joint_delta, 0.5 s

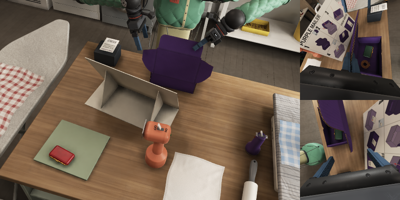R joints 100 40 -74 86 -75 94 -33, 862 -170 240, 11 33 -94, 99 -12 7, 103. L joints 130 38 -121 93 -35 42 -75, 872 80 261, 29 -69 -67, -87 11 -49, 2. Torso joints 506. Base. Camera 1940 -70 1060, -66 -2 -75, -13 99 9

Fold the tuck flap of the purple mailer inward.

R500500500501501500501460 L501500500500500500501540 B500500500
